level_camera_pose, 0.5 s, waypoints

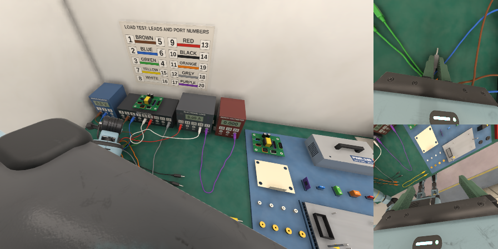R 339 123 117, 0 100 0, 89 0 -46, 110. L -396 599 422, -48 86 18, 35 0 94, 11. Base. Head 28 47. Camera 616, 0 73 68, 100 0 0
R585531279500600500589500454110 L401650356452586518535500594011 B500500500 E500500

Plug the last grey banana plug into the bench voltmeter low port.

L416629360457585531557499582000
